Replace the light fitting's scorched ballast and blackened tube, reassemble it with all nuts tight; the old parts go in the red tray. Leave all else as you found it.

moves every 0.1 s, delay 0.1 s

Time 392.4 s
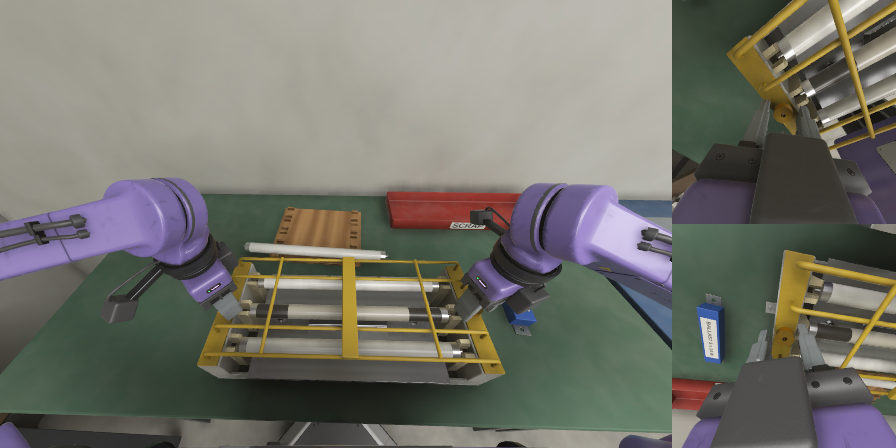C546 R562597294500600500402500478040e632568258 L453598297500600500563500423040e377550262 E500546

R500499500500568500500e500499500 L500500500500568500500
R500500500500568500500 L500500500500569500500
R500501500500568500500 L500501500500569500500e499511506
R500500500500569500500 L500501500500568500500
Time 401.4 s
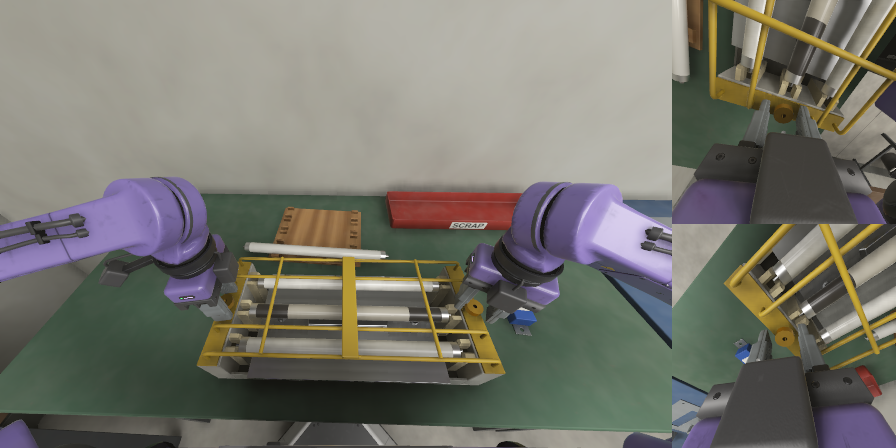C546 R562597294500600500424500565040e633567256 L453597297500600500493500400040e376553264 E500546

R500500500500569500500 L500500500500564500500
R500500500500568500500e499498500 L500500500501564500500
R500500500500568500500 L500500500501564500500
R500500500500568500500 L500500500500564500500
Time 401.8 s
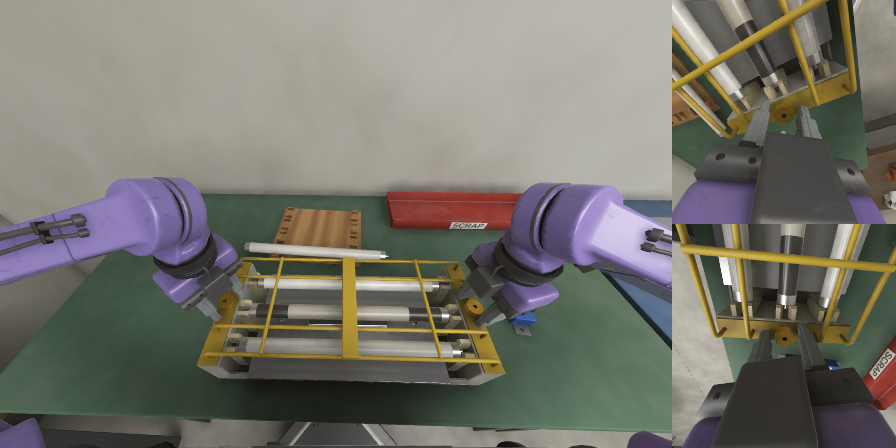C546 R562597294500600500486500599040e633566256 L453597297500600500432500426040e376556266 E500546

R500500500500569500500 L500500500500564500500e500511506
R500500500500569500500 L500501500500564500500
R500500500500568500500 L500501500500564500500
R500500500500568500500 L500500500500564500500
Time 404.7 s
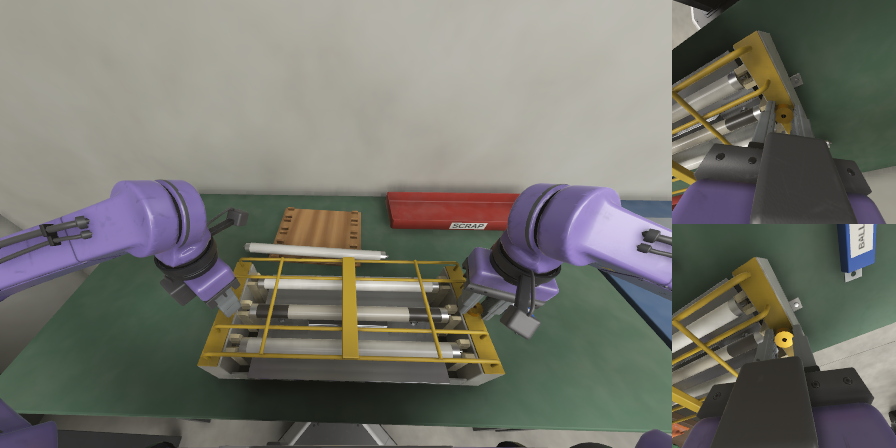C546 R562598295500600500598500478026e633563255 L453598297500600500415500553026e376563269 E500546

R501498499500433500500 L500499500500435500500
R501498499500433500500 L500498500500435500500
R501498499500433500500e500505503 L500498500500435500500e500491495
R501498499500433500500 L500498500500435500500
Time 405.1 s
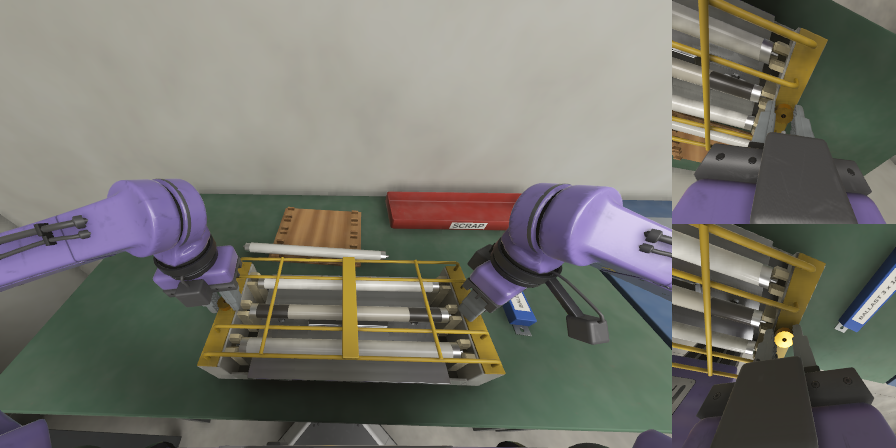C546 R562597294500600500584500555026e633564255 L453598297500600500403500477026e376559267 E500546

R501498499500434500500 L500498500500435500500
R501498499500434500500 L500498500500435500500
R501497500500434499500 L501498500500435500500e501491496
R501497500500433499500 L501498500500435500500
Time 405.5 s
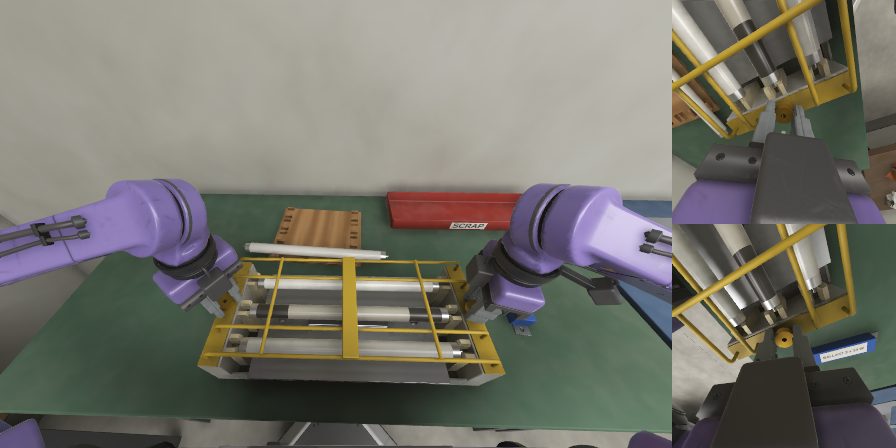C546 R562597294500600500519500598026e633566255 L453598297500600500447500415026e376556265 E500546

R501497500500439499500 L501498500500435500500
R501499500500448500500 L501498500500435500500
R501500500500464500500 L501498500500435500500e502490495
R501500500500480500500 L501497500500435500500
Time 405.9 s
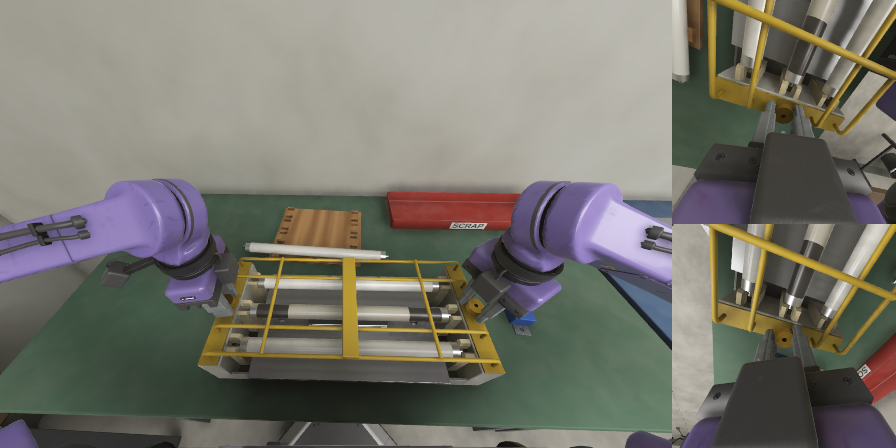C546 R562597295500600500448500585026e633566257 L453598297500600500522500403026e377552263 E500546

L501497500500435500500
L501497500500435500500
L501497500500435500500e502489494
L500497500500435500500
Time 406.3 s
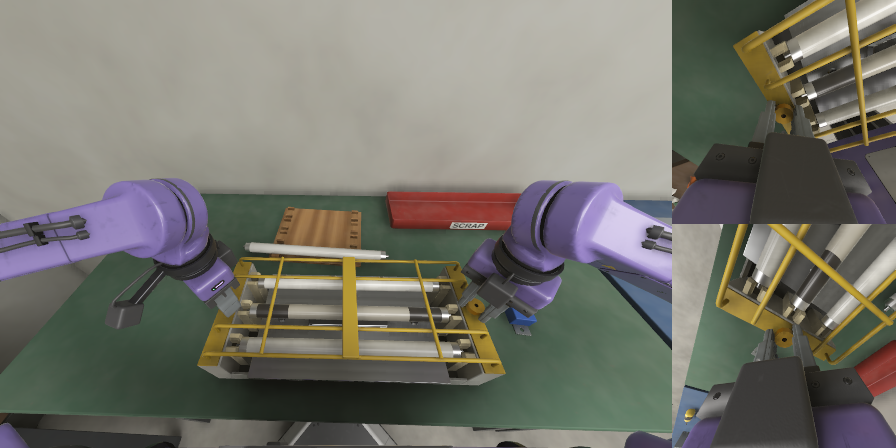C546 R562597294500600500433500575026e633566257 L453598297500600500585500447026e377548261 E500546

L500497500500435500500
L500497500500435500500e504486492
L500498500500440500500
L500500500500449500500
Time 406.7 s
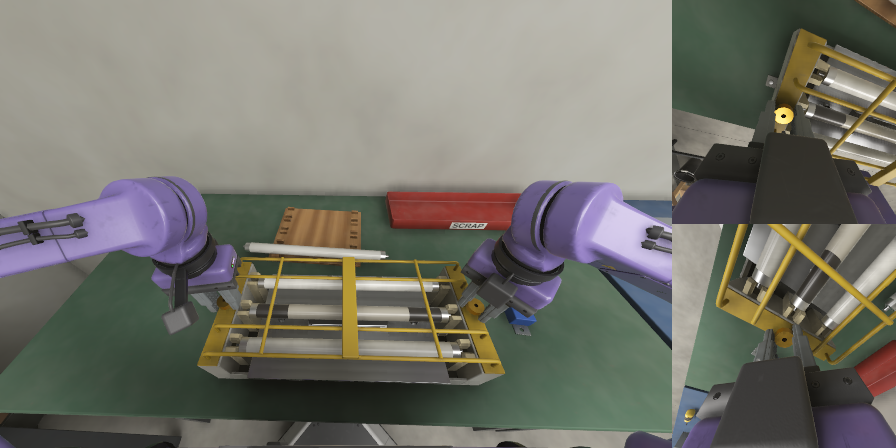C546 R562597295500600500434500575026e632566257 L453597297500600500595500532026e378543258 E500546

L500500500500465500500
L501500500500481500500
hold
hold
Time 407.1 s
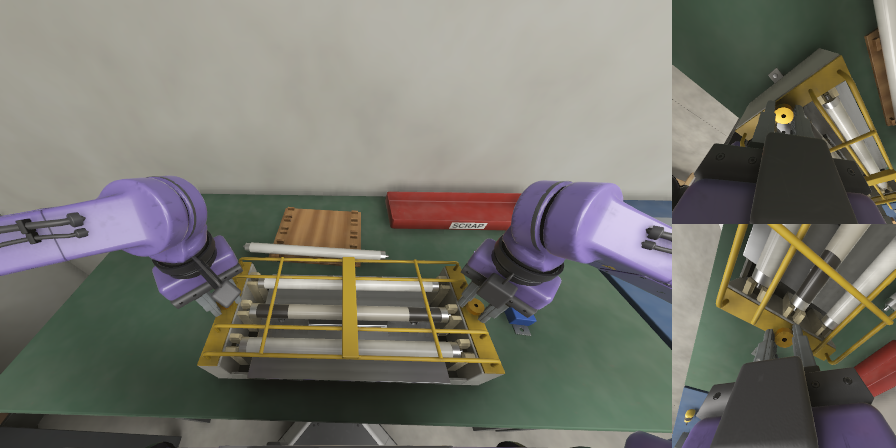C546 R562597295500600500434500575026e633566257 L453597297500600500576500566026e379541257 E500546

hold
R500495500 L500493500e499501500
R501488500 L499485501e500500499
R502475503500501500500 L496473506500503500500e500501501
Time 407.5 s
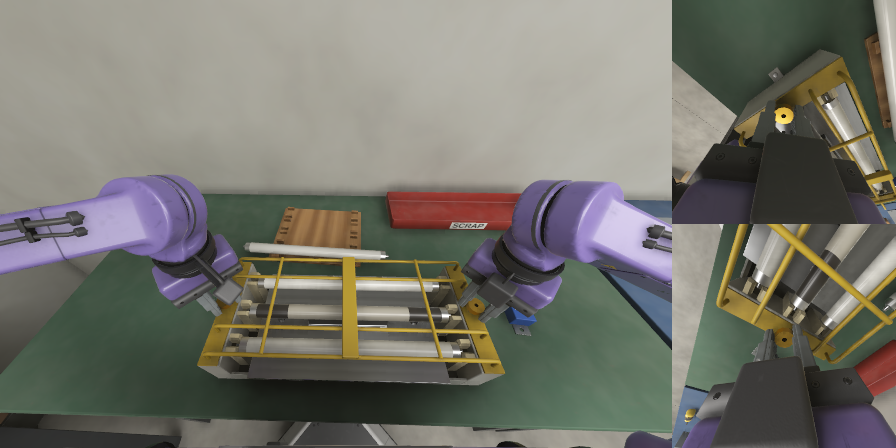C546 R562596294500600500434500575026e632566257 L453596297500600500575500567026e379540257 E500546

R504467509500504500500e495491511 L492467514500507500500e501500503
R509473523500510500500 L485477528500513500500e500505508
R514487537499516500500 L478496540500519500500
R517503547499520500500 L474515548500522500500
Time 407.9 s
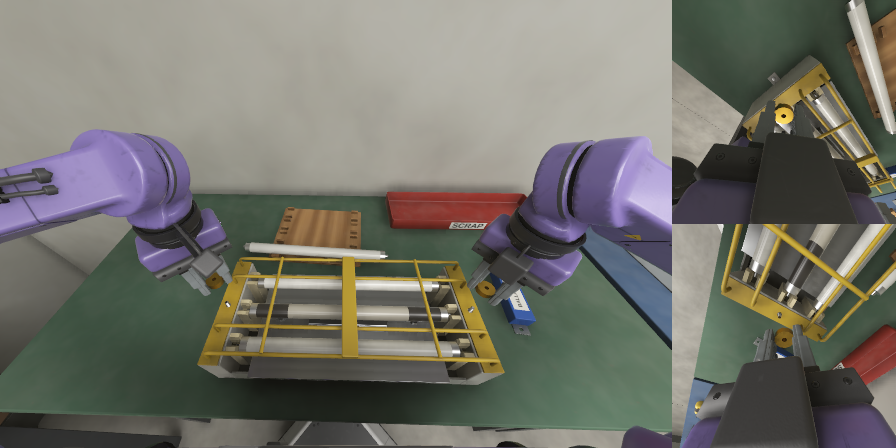C546 R564586301500600500441500581026e631563261 L448587305501600500583500556026e379542259 E500546

R519514550500521500500 L473526550500524500500
R519523550501522500500 L473534549500523500500
R520529549501522500500 L474540547501523501500
R518535546501521500500 L476547543501520501500
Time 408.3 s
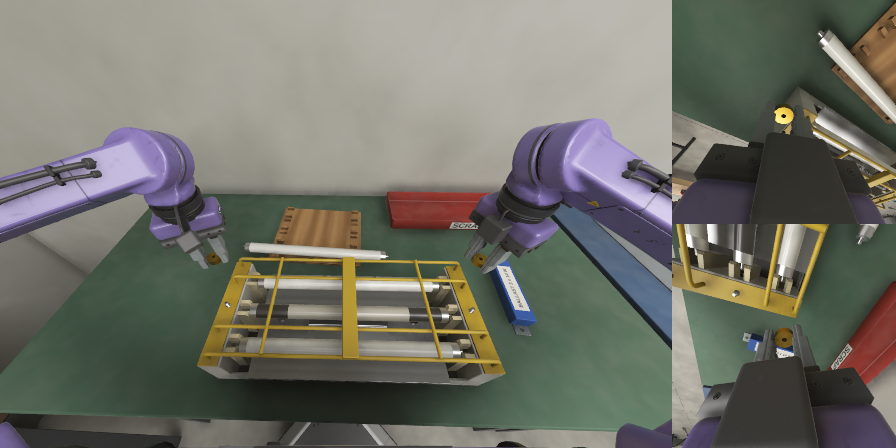C546 R570591316500600499461501592026e630564264 L440596320501600499594500534026e378547263 E500546

R517541543501518499500 L479553537501518501500
R514548536501515499500e498519509 L485554526501513500500
R511553528501512500500 L491550516501508500500
R507551517501508500500 L496537507501504500500
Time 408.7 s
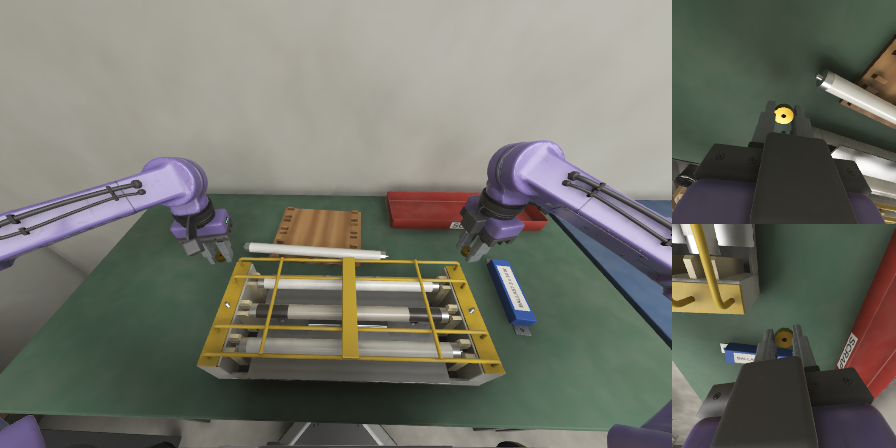C546 R576606330500600499482501598026e628568268 L434613332500600499599500515026e379553269 E500546

R504544509 L499524502
R502532503501502500500 L500512500
R500521501 L500506499501500500512
R500510500
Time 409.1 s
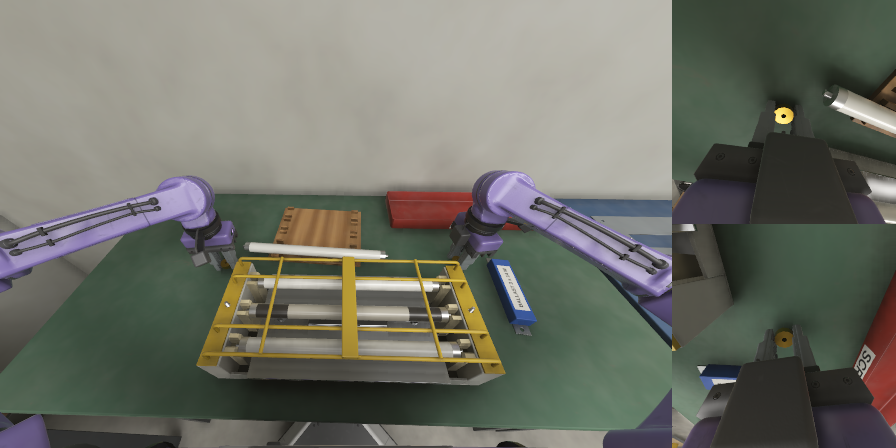C546 R577620334500600499487501599026e628574268 L433621333500600500599500513027e378557270 E500546

hold
hold
R500501500500500500512
hold
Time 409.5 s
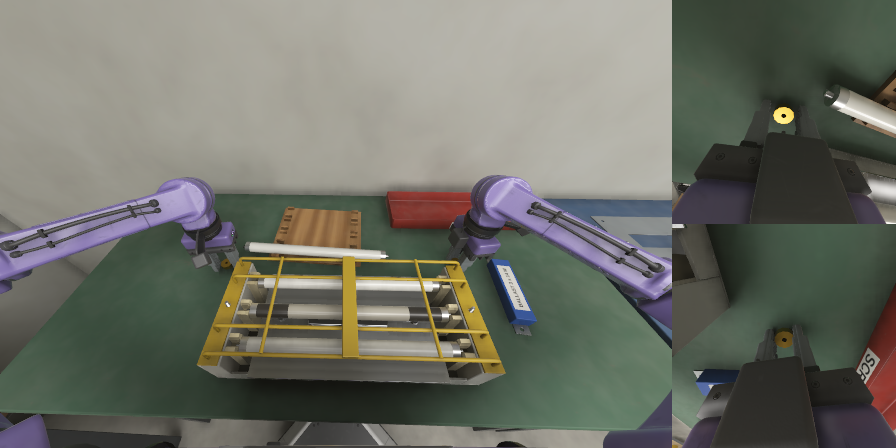C546 R577621334500600500488500599026e629574268 L433622333500600500599500513038e378557270 E500546

hold
hold
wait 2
R500495500 L500493500
R500488499 L500485500
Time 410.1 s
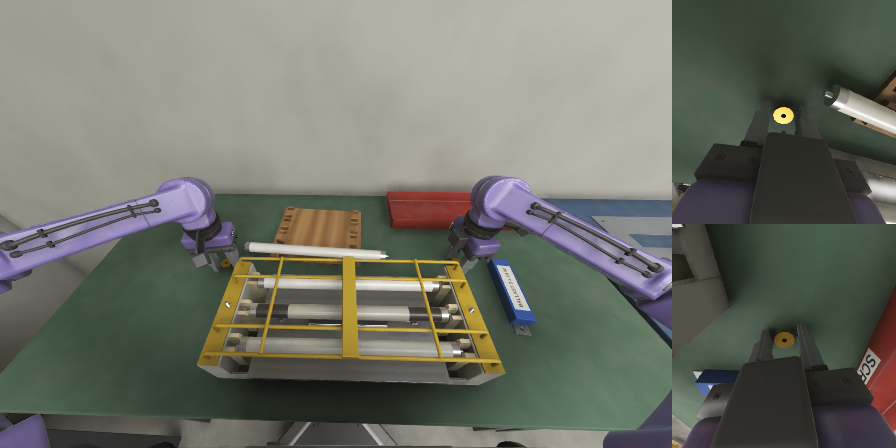C546 R577621334500600500487500599038e629574268 L433621333500600500599500513038e378557270 E500546

R502477494 L502470499e501492498
R504467488500501500500 L505457497e503487498
R508460477500503500500 L511445494e506481499
R512459467500504500500 L519441490499501500512
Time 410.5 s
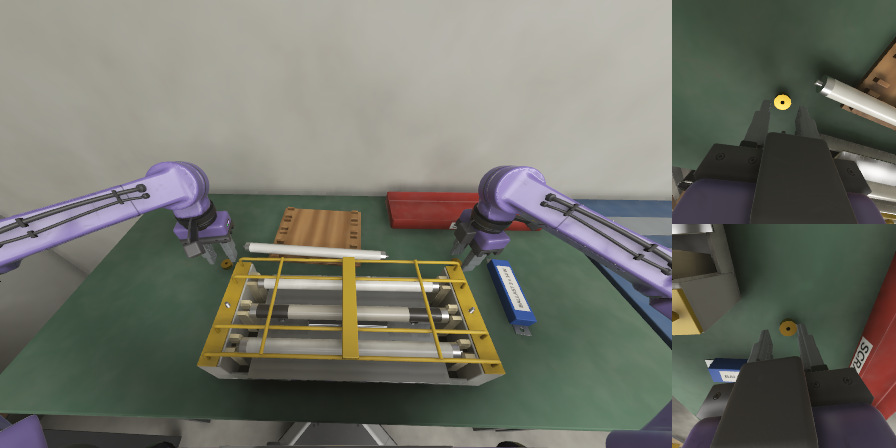C546 R578614332500600500488500599038e629572267 L434611333500600500599500513038e379555269 E500546

R516461458500505500500 L530444485499502500500
R517464454499505500500 L539451480500503500500
R518466452499506500500 L548462476500503500500
R517468452499506500500 L553472473500503500500e523473509
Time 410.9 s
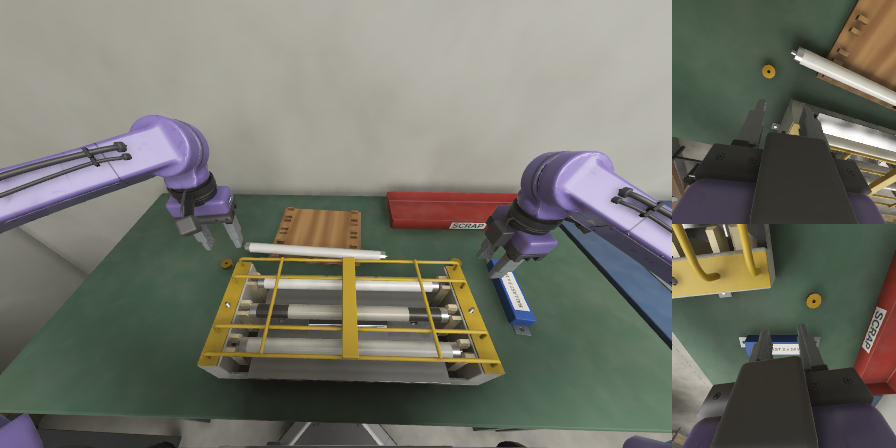C546 R584599316500600501495499600038e634570253 L447591326500600500599500510050e384542270 E500546

R516471455499505500500 L557481471499503500500e525475512
R514475461499505500500 L559487470499504499500e528476513
R511481471 L560490470500504499500e532475513
R508487480 L561491470500504499500e535476512
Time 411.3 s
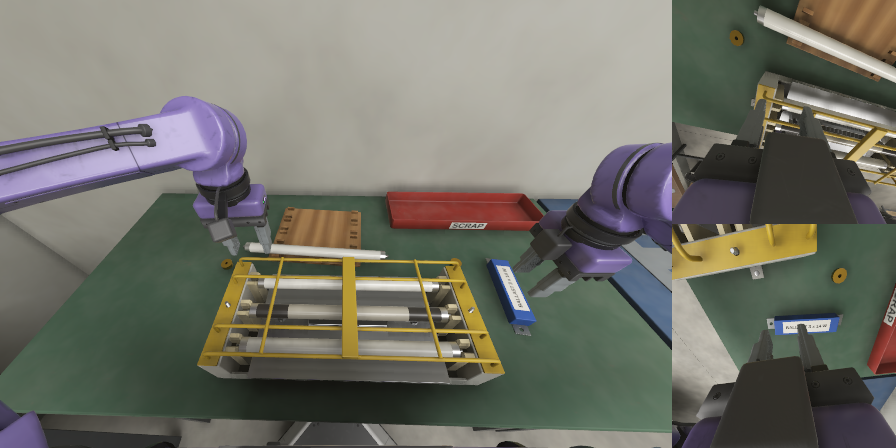C546 R588590303500600501500499600038e635571244 L464585317500600500600500507050e391535273 E500546

R504493489499501500500 L561492469500503499500e539476512
L561492470500503499500e542477512
L561494469500504499500e544479511
L560498470500504499500e547482511
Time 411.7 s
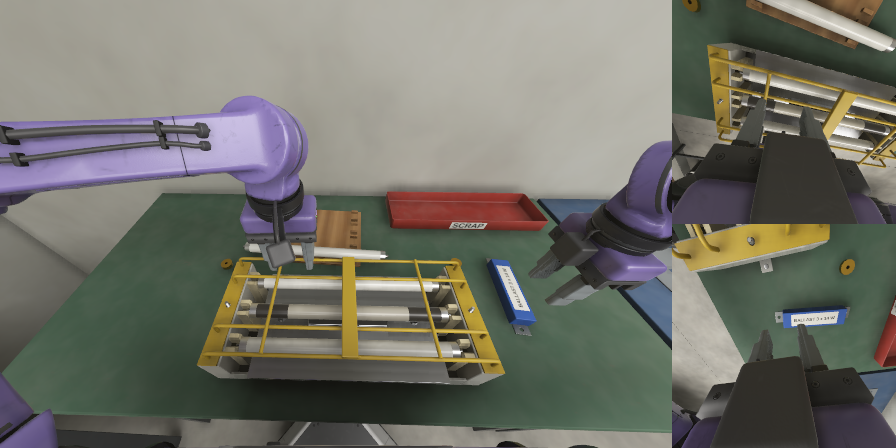C546 R590587299500600500502500600038e636572240 L485582307500600500600500503050e405526277 E500546

L558508471500503499500e547487512
L552520474499503499500e544493513
L535534482e531502515
L518541491e517509515
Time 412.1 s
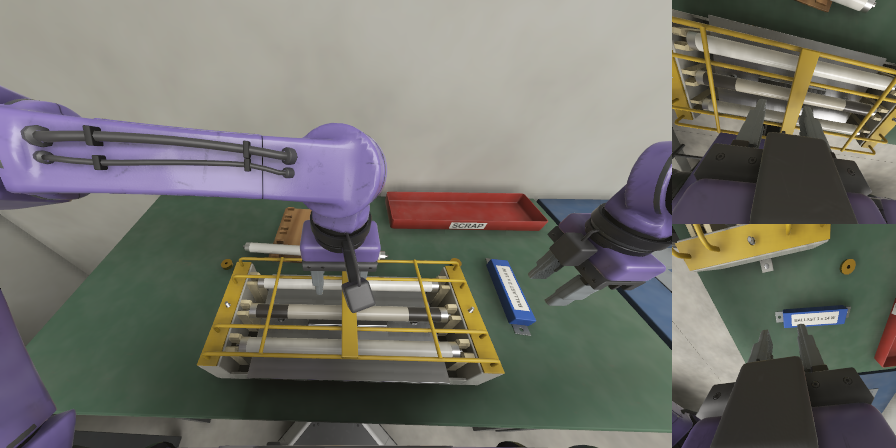C546 R590588299500600500502500600038e635572241 L504586297499600500600501499050e421521281 E500546

L505537498e507510513
L501526500e502508510
L500514500
hold
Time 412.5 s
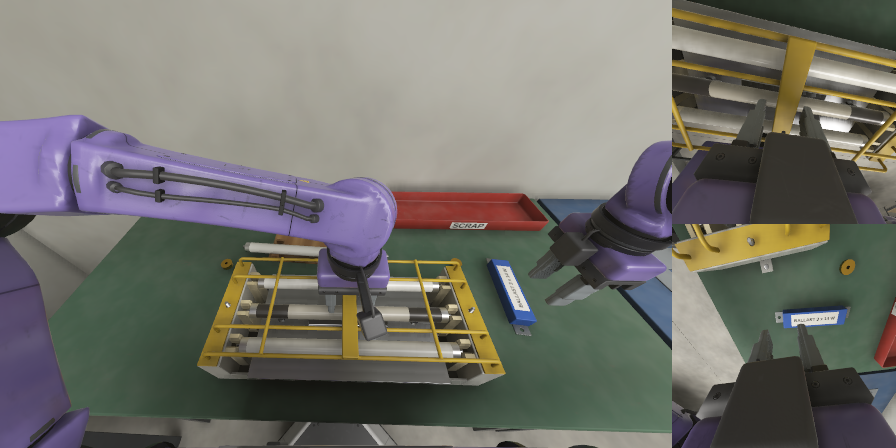C546 R590587299500600500502500600038e636572240 L507597295500600499600500498050e426523285 E500546

hold
R500500500
L500500501500500500460
L500500500500500500460
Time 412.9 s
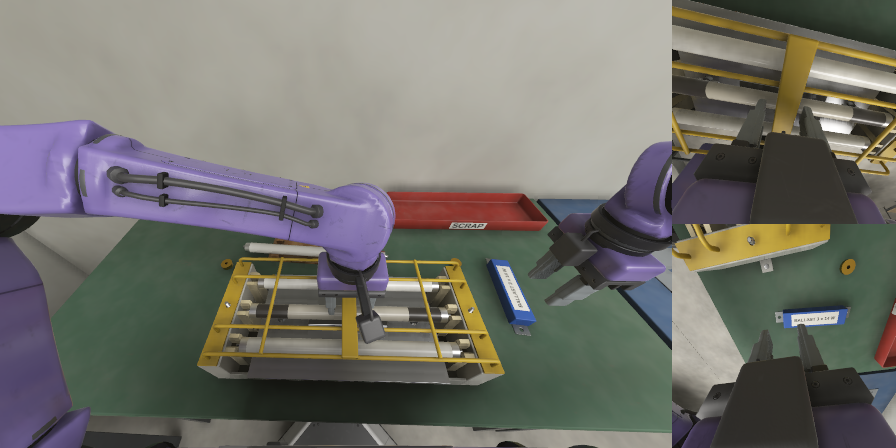C546 R590588299500600500502500600038e636572240 L507598295500600499600500498047e426524286 E500546

L500500500500500500468
hold
L500499500
L500497500
L500493500
L500489500
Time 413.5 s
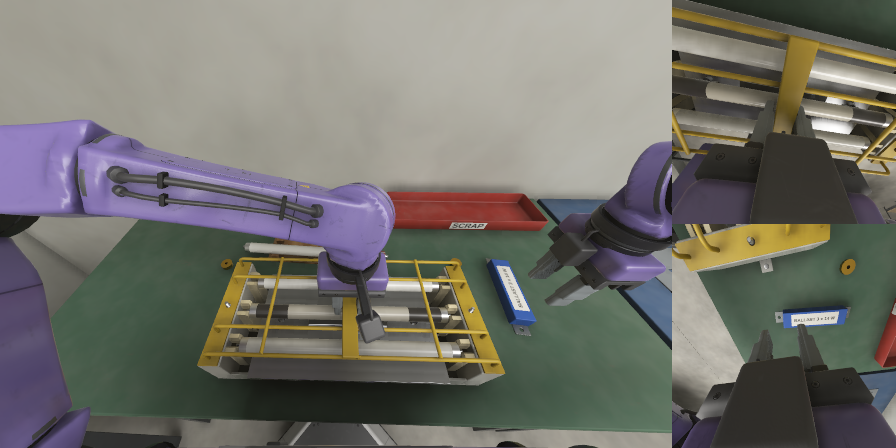C546 R590588299500600500502500600038e636572240 L507598295500600499600500498028e426524286 E500546

L500486500
L500486500
L500486500
hold
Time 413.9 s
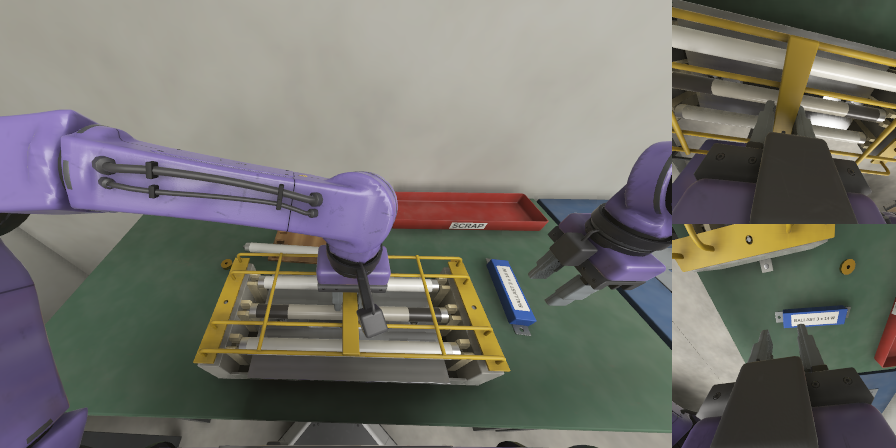C546 R590588299500600500502500600038e636572240 L507594296500600499600500498028e426523285 E500546

hold
hold
hold
R494500499500500500503 L499492500
R486500499 L495486501501502500500e494500497
